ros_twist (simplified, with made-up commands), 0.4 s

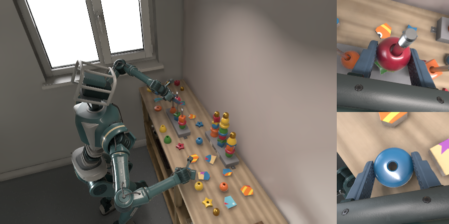R 328 -450 39, 51 47 -72, 68 -73 0, 55. L 560 -46 207, 67 -21 -72, -29 -96 0, 46. Base. Camera -222 -1103 1166, 43 65 -63, 82 -57 -3

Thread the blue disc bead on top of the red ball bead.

right_twist: {linear: {x: 0.051, y: 0.115, z: 0.130}, angular: {x: -0.01, y: 0.01, z: -0.20}}
right_gripper: {position: 0.046}
left_twist: {linear: {x: 0.001, y: -0.002, z: -0.162}, angular: {x: 0.00, y: 0.00, z: 0.00}}
left_gripper: {position: 0.036}
cmd_vel: {linear: {x: 0.000, y: 0.000}, angular: {z: 0.000}}
